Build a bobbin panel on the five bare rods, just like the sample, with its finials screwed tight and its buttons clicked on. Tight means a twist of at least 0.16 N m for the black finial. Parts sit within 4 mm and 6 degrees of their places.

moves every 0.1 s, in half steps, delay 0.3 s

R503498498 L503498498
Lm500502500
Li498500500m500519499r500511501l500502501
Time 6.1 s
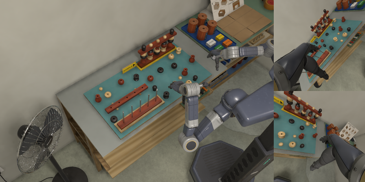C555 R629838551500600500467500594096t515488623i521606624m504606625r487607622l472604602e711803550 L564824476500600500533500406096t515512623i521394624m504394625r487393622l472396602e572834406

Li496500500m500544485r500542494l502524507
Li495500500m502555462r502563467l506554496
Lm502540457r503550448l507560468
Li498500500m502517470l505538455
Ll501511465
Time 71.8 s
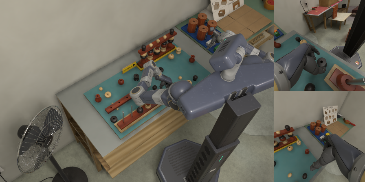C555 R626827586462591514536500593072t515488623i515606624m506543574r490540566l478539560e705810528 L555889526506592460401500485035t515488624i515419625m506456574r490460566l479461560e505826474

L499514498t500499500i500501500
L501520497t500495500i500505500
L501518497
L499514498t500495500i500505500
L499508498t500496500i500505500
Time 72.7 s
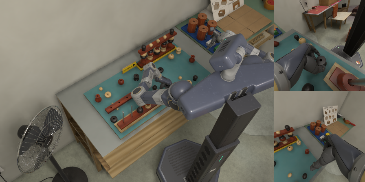C555 R626827586462591514536500593072t515488623i515606624m506543574r490540566l478539560e705810528 L555894527506592460401500485025t515481625i515426626m506456574r490460566l479461560e507828475

Lt501488498i502511498m500500497r500500497l500500497
Lt501487497i502513497
Lt501486497i501514497m500500497r500500497l501500497
L501482497i501514497m500500497r500500497
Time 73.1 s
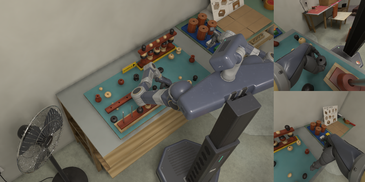C555 R626827586462591514536500593072t515488623i515606624m506543574r490540566l478539560e705810528 L555894527506592460401500485023t515480624i516428626m506456572r490460564l479461558e507828475

L501456497m500500497l501499498
L498426497m500500497r500500497l500500498e477474501
L498404497e471464502
L497394495m500500497r500499497l500500498e472464501
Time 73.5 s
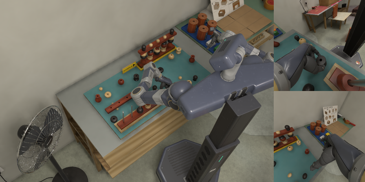C555 R626827586462591514536500593072t515488623i515606624m506543574r490540566l478539560e705810528 L555890526506592460401500485023t515480624i515428626m506456569r490460561l479460555e506827474

L493392493499498498500e473464498
L481394486499496498500m500500497r500499498l500499498e469464489
L472396478499492498500e467466478
L457408466498488501500e464470459
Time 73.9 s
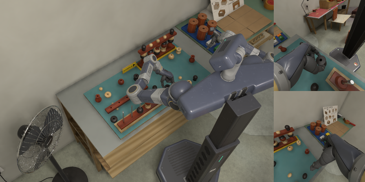C555 R626827586462591514536500593072t515488623i515606624m506543574r490540566l478539560e705810528 L554867526506592461401500484023t515480624i515428626m506456565r490460558l479460553e499819473

L442424454498484501500m500499499r500499499l500499499e464478440
L428444444499480498500e467490419
L420464437499476498500e473496406
L416480435500476500500r499498499e482500402
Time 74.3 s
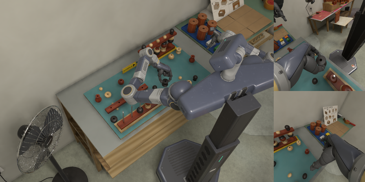C555 R626827586462591514536500593072t515488623i515606624m506543574r490540566l478539560e705810528 L545847519510592461403500475023t515480624i515428626m506456563r490459557l478459551e491813464

L417490437500476500500e492502406
L434502449500480500500e500504426
L457514466498488501500
L479520482
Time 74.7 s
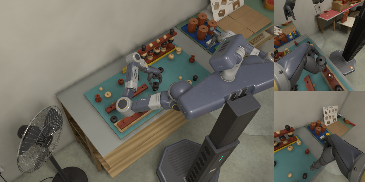C555 R626827586462591514536500593072t515488623i515606624m506543574r490540566l478539560e705810528 L525842504518592465410501455023t515480624i515428626m506455563r490457556l478458551e487813441

L494516494
L500510500500500500500
hold
hold
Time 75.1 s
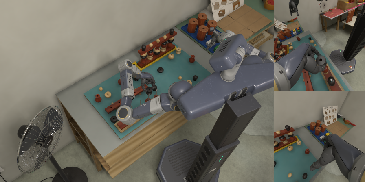C555 R626827586462591514536500593072t515488623i515606624m506543574r490540566l478539560e705809528 L521845501519592465412500453023t515480624i515428626m506455563r489457556l478458551e488815435

L502500496
L501508497
L500518500
L500520500
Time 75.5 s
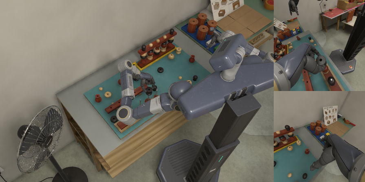C555 R626827586462591514536500593072t515488623i515606624m506543574r490540566l478539560e705809528 L521846501519592465412500452023t515480624i515428626m506455563r489457556l478458551e488815434

L501520497
L501528497
L502538499
L501552497e508516497
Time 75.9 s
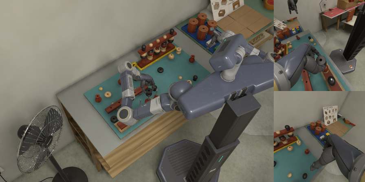C555 R626827586462592514536500593072t515488623i515606624m506543574r490540566l478539560e705809528 L521850501520592465412500452023t515480624i515428626m506455563r489457556l478458551e489817434

L501560497e510518496
L499550498e509516499
L502534499t502490499i501511498
L502518499t500496500i500504500
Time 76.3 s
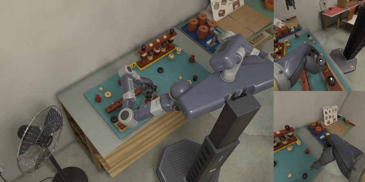C555 R626827586462592514536500593072t515488623i515606624m506543574r490540566l478539560e705810528 L521861501520591465412500453023t515480624i515428626m506455563r489457556l478458551e492821434

L502506499t500501500i500499500
Lt499502500i500498500
Lt500503500i501497500
Lt500504500i500496500
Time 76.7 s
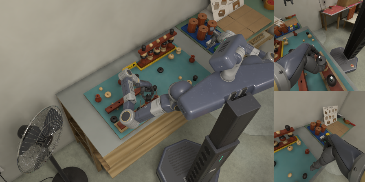C555 R626827586462592514536500593072t515488623i515606624m506543574r490540566l478539560e705810528 L521867501520591465412500452025t515481625i515427626m506455563r489457556l478458551e493823434

Lt500504500i500495500m500501505r500502504l501501504
Lt500502500m500502507l500501503
Lm500502508r500502507l501502506
R499502498500498500500t500504501i500496501 L501496497m500500506r500500504l500500503
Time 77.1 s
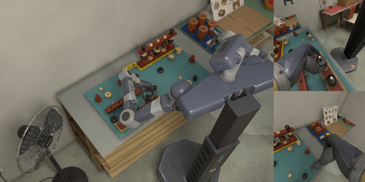C555 R626827586462591514536500593072t515488623i515606624m506543574r490540566l478539560e705810528 L521867501520592465412500452031t515485625i515423626m506456564r490457557l478459552e493823434

R482514497500492500500t500512501i500489501 L498476497500498500500m500499504r500500504l500500503
R461530499500484500500i500488501 L493452497500496500500l500500502
R443548501500476500500t500513500i500487500 L475432495500490500500r500500502
R430560502500470500500t500503500i500497500e474522512 L454420491500482500500m500500501e482462483
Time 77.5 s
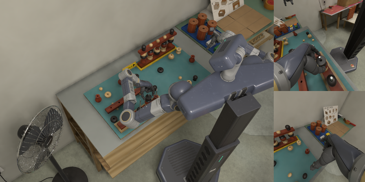C555 R625828586462592513534500594064t515493624i515600625m506543574r490540566l478539560e704810529 L521864501520592465412500452032t515486625i515421626m506457573r490459563l478460557e492822433

R422564500501468502500t500516500i500483500m500500498r500500498l500501499e471520514 L439422489500474500500r500501501l501500501e482458476
R421564498501468502500t500505500i500496500m501500500r500500499e468522516 L429428489500470500500r500501501e487462475
R421566498501468502500t501516499i501485499m500500499r500500499e462522519 L423434487499470498500e488466477
R422566500501466502500t500498500i500504500m500500501r500500501l501500501 L420438487499468498500l500501501e488464481
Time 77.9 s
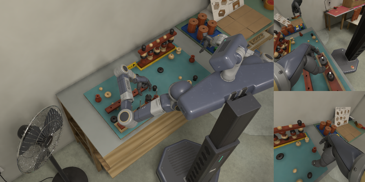C555 R609841586460592504513501599045t515505624i515587625m506544574r490540566l478539560e699815531 L512848500524592468419500441032t515486625i515421626m506456574r490459565l478460559e489815429

R423566502500466500500 L420438487500466500500e489464483
R423564502500468500500 L424442489500468500500e490464488
R423564502501468502500 L441454490498476501500
R423566502501466502500 L460468493498484501500
